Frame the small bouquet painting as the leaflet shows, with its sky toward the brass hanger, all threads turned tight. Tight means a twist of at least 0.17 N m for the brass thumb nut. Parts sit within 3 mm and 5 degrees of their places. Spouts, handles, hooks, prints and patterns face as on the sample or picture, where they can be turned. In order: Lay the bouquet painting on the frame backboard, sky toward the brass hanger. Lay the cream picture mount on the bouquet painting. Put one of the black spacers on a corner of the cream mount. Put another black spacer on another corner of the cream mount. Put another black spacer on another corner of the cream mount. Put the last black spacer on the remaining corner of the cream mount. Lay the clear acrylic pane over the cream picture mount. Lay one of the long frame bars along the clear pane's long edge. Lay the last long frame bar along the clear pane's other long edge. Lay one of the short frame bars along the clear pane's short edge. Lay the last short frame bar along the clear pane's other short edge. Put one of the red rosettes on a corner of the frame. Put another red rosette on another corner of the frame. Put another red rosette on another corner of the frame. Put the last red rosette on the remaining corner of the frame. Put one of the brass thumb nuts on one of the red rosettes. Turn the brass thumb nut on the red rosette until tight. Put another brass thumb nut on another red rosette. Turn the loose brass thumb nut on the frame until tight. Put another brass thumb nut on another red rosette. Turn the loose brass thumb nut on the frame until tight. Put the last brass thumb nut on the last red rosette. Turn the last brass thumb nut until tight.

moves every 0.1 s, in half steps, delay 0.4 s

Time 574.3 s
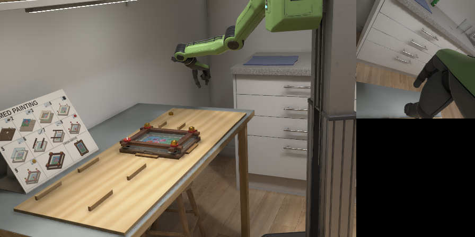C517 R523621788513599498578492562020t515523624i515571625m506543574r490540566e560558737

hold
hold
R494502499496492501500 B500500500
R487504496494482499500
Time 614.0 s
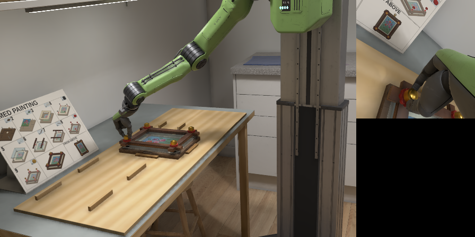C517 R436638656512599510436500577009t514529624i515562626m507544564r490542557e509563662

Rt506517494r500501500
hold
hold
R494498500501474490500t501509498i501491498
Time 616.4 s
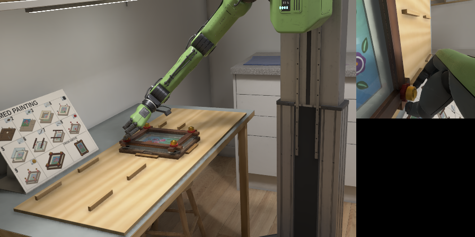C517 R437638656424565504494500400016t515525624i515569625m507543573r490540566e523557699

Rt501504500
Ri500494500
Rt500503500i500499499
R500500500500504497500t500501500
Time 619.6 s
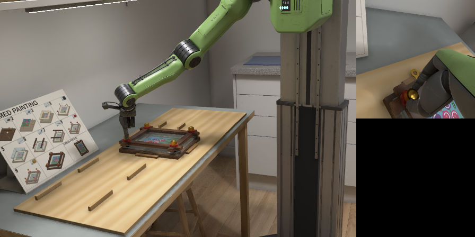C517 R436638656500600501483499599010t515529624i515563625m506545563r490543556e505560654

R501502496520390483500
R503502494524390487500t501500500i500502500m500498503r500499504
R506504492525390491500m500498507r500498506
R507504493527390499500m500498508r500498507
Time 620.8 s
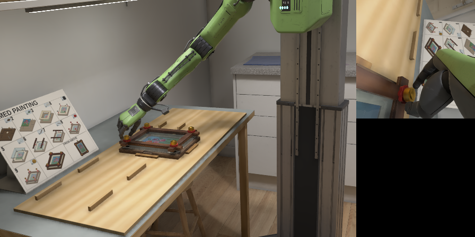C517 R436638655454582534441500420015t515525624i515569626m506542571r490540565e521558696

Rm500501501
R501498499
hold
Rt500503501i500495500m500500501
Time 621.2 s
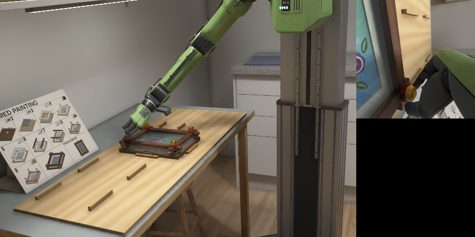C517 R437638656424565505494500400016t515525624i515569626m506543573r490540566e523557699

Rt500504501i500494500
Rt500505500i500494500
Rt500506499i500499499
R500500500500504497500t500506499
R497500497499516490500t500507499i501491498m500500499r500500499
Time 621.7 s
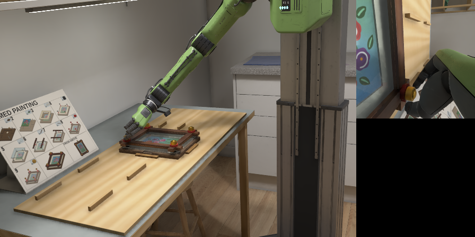C517 R437638656424565504495500400014t515526625i515567626m506543574r490540566e523557699

R496498496499532482500t501512497i502483496m500500497r500500497
R493496493494554475500t502517494i503478493
R493496493490574470500t503515495i503482495m500500497r500500497
R493494493484588473500t502513496i502485496m500500497r500500497
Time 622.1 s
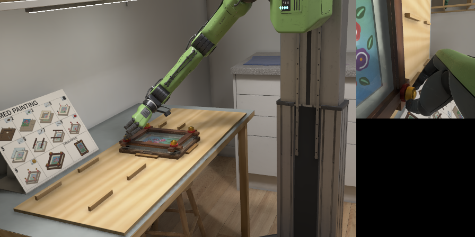C517 R437638656425566506493500400010t515530625i515566625m506543575r490540566e523556699

R494494494483594477500t503515495i503484495m500500497
R493496496482598482500t503517495i503483494m500500497r500500497
R493496496479598487500i503482494m500500497r500501497
R493496499476598490500m500500497
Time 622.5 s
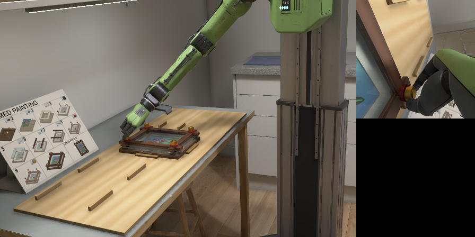C517 R436638656448580530450500413008t514531624i515563626m507543571r490540563e521557696

R493496499476598496500t503518494m500500497r500501497
R494496500476598499500
R496496501476600504500m500500497r500501498
R496496501477600509500
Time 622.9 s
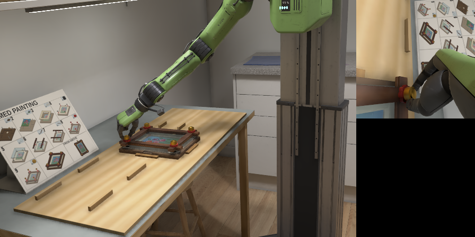C517 R436638656486590541405500468008t514530624i515562626m507544567r490541559e518563684

R497496503479598513500
R499496501483598517500t505518494i503484494m500501499r500501499
R499496501486598520500
R500496500487596527500
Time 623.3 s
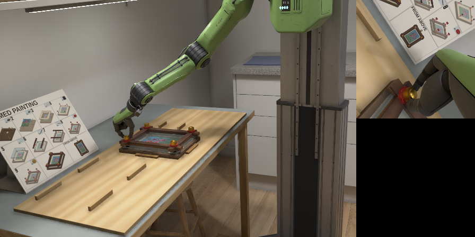C517 R436638656511596524409500541008t513530624i515562626m507544564r490542556e512564669

R501496499490586530500
R499496499494554520500t508518495
R496498499497520508500
hold
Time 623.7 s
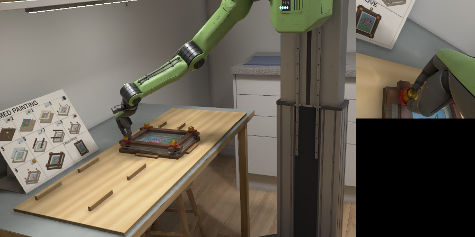C517 R436638656508600504459499591008t512530624i516561625m507545563r490543555e506561656

hold
R492496497501474490500t506514496i501488496
R489496497503446480500t502505499i500496499
R489498497507418476500t499499500i500501500
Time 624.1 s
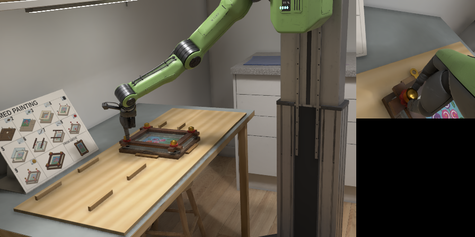C517 R437638656497600500491499600008t512530624i516562625m507545563r490543555e504560652

R490498496511398477500t498498500i500502500
R493498493516388479500t499497500i500503500
R499502493521386482500t500496500i501503500
R503502494524388487500
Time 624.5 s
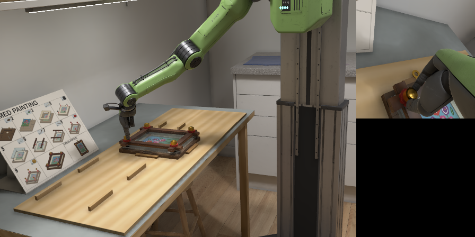C517 R436638656507600503467499594010t513529624i515563626m507545563r490543555e507561658

R506504492525388494500i500502500
R507504493527390499500t501500500m500499505r500498504
R510504496527390504500t502500500m500498507r500497506
R510504499527390510500t502501500m500499509r500498508
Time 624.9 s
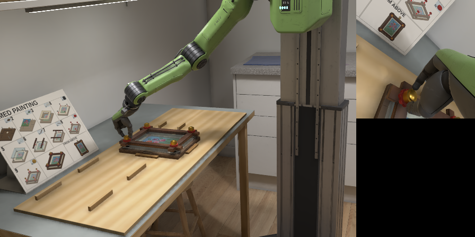C517 R436637656511596525408500540015t512525625i516566626m507545563r490543555e514564673

R511506500523390514500i500501500
R508506503520392520500m499501504r500500505
R510506507517396525500t501500500
R509508508514402534500m500500502
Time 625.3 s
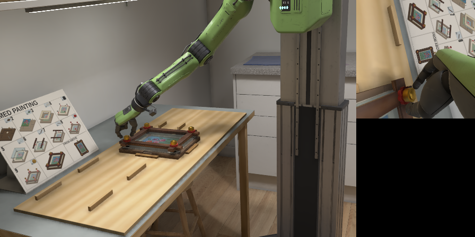C517 R436637655481589542409500459016t513524625i515568626m507543568r490541560e519561689

R509506511510416538500
R509504508504450527500m500500501
hold
hold
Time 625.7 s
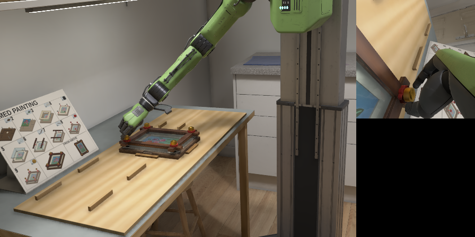C517 R436638655439576523465500406016t515525625i516569626m506543573r490540566e522556699

hold
Rt500505500i499495500
Rt500506500
R500498500500502500500i500494500
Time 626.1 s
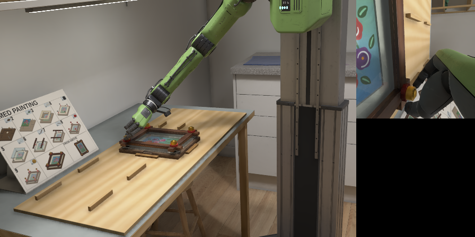C517 R437638656424564503496500400016t515525625i516569626m506543574r490540566e523557699

R499498499500504497500t500505500i500498500
R497498497499516490500t500503499i501495499
R496498496499532482500t501509497i502489497m500500498r500500498
R493496493494554475500t502515495i503483494m500500497r500500497
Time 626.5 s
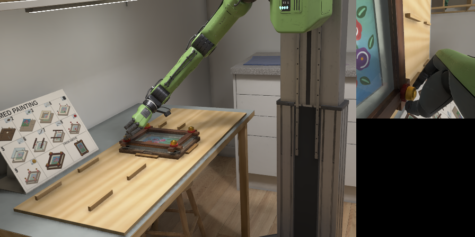C517 R437638656424565504495500400011t515529625i515566626m506543574r490540566e523557699

R493496493490574470500t502517494i503482494m500500497
R493494493486588472500t501512497i501488497m500500497r500500497
R494494494483596477500t501513496i501487496m500500497r500500497
R494494494480598483500t502515495i501485495m500500497
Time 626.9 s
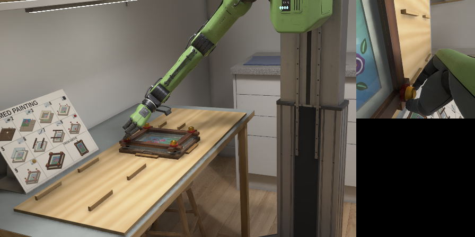C517 R436638656432572515478500402009t515530624i516565626m506543573r490540565e522556699

R493496496477600486500t503516495i503484495m500500497r500500497
R492494497476600490500m500500497
R493494499476598496500m500500497r500501497
R494496500475598500500m500500497
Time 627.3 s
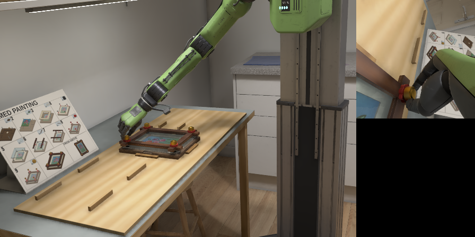C517 R436638656467586540423500437008t514531624i515563625m506544569r490541561e520561691

R494496500476598504500
R496496501477598509500t504517495i501485495m500501498r500501498
R497496500480592511500
R497496497489558509500
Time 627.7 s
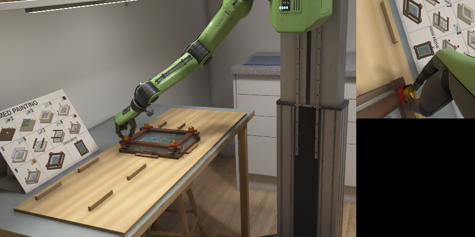C517 R436638656502594535400500506008t514530624i516562625m506544566r490541558e515564676

R497496497497522503500t506518494i502486495m500501499r500501500
hold
hold
R494498494503474497500t505513496i502489497
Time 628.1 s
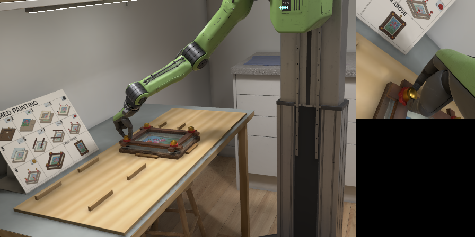C517 R436638656513598514426500568008t513530624i515562625m506544563r490542556e510564664

R496498493508446494500t501504499i500496499
R497498492514422491500t499499500i500501500
R499500490520408491500t498498500i500502500
R501500490523402494500t499497500i500502500
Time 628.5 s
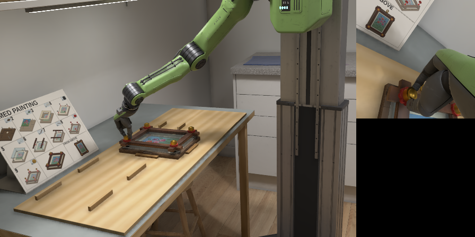C517 R436638656513598514428500570009t514531624i515563625m506545562r490543556e510564665

R506502494524402499500t499497500i500503500
R508504497524402504500t500497500
R510504499523402508500
R510504501521402513500t501499500m500499505r500498504
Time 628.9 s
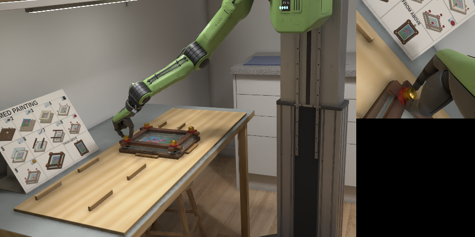C517 R436638656506595532402500518012t514528624i515565625m506545562r490543556e515564677

R510506501521402516500m500499506r500499505
R510506504517406520500t501500500m500500506r500499505
R510506507514410525500t501500500m500500502r500499506
R509506508511416531500m500498504
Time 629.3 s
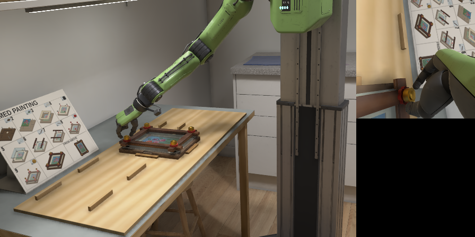C517 R436637655474587542415500447017t513525624i515568626m506545563r490543556e520560692

R509506508507428535500m500498504r500499504
R506502506504456524500m500500505
R503498500501484510500m500500502
Rm500501502
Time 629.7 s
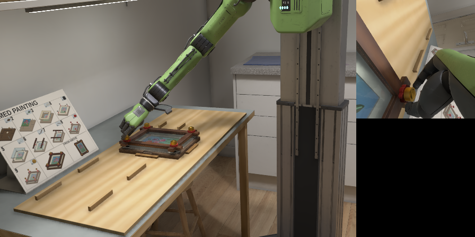C517 R436638656437575521469500405017t515525624i515568626m507544568r490541563e522556699

hold
Rt500504500i500495500
Rt500505500i500494500
Rt500505500i500494500
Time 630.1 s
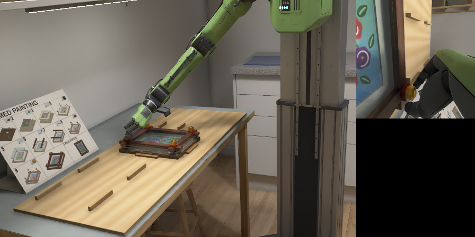C517 R437638656424564504496501400016t515525624i515568626m507543573r490540566e523557699

R500500500499502499500t500504500i500499500
Rt500501500i500496499
R500500500500510494500t501508498i502489497m500500499r500500499
R499498499500518489500t502515495i503482494m500500497r500500497
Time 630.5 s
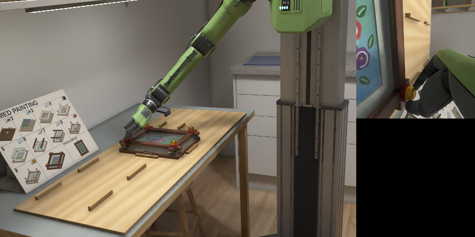C517 R437638656424564504495500400011t515529624i515565626m507544574r490540566e523557699

R497498497497530483500t502519493i504478492
R496498496496542479500m500500497r500500497
R496496496494550480500t502519494m500500497r500500497
R496496496493552482500m500500497
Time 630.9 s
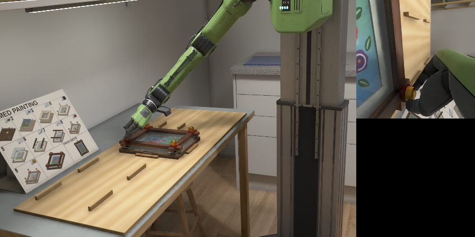C517 R437638656427568509488500401009t515530624i515563626m507544573r490540565e522556699

R496498496491554483500m500500497r500500497
R496498496491558486500m500500497r500501497
R496498496490558487500
R496498499489558489500t503519494m500500497r500501497
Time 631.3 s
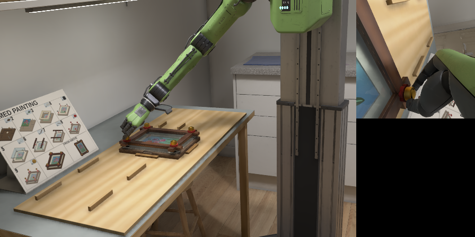C517 R436638655445579528455500411008t515531624i516563626m507544569r490540561e521556698

R496498499487560490500
R496498499489556492500m500500497r500501498
R497498500493534496500
hold
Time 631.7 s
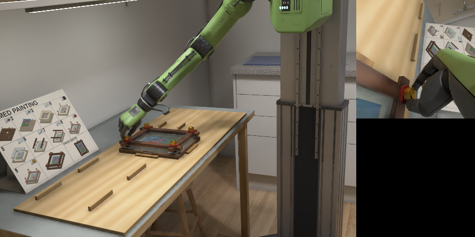C517 R436638655468586540422500438008t514530624i516563625m507544566r490541558e520560692

Rt504520494m500501499r500501500
hold
R501500499500502500500
R500500500499510499500
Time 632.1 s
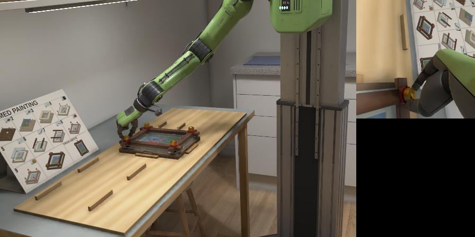C517 R436638655482589542408500461008t514530624i516563625m507544563r490542556e519562687

R499500499496518499500
R499500499493522499500
R500500500493524499500
R500500500496524499500
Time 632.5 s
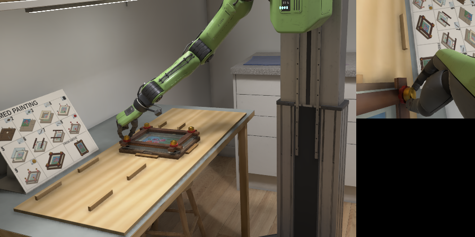C517 R436638656483589542407500463009t515530624i516562625m507545563r490543556e519562686

R499500499496522499500
R500500500494522500500
R500498500494522500500
R500500500497514500500t505520493
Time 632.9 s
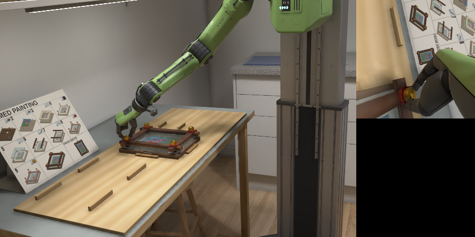C517 R436638656492591540402500480009t515530624i516562625m507545562r490543556e518563683

hold
hold
R499500499497510500500
R499500499494520500500
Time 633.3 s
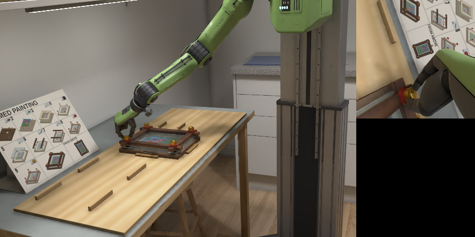C517 R436638656498593538400500494009t515530624i516562625m507545562r490543556e517564680

R499500499494524500500
R499500499494522500500
R499498499494522500500
R499498499494524500500
